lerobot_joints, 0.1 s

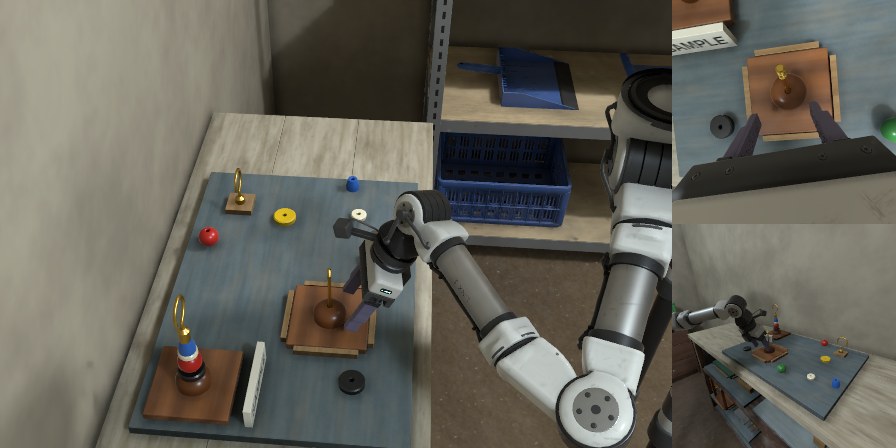R joints -93 65 99 138 137 90 -61, 628 135 71, 43 15 -89, 34 -94 1, 68. Torso joints 660. Base. Camera 375 946 1045, 24 -69 -68, -95 -32 -1
{"j1.pos": -93.3, "j2.pos": 65.3, "j3.pos": 98.8, "j4.pos": 138.2, "j5.pos": 136.7, "j6.pos": 89.8, "j7.pos": -61.4, "grip.pos": 62, "t1.pos": 659.8, "forward.pos": 0.0, "left.pos": 0.0, "turn_left.pos": 0.0}

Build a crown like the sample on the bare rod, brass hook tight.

{"j1.pos": -99.4, "j2.pos": 66.8, "j3.pos": 96.1, "j4.pos": 141.7, "j5.pos": 133.1, "j6.pos": 92.6, "j7.pos": -62.8, "grip.pos": 49, "t1.pos": 659.8, "forward.pos": 0.0, "left.pos": 0.1, "turn_left.pos": 0.0}
